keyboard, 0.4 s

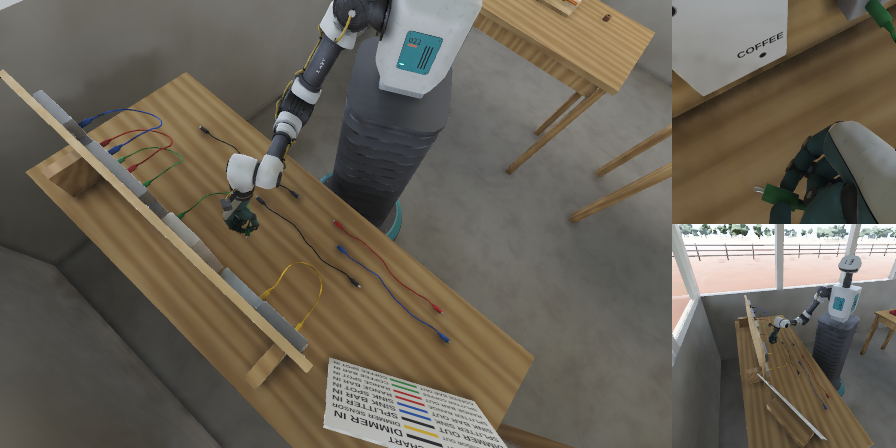R -162 929 346, 47 78 -42, -85 53 2, 3, tips 18 34 106, 19 58 108, 7 45 64, -10 43 56, -22 42 51. Base. Camera 1009, 10 92 38, 99 -11 0

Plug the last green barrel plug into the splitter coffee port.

> a24 r3 w11 k1 e14 l7 x3
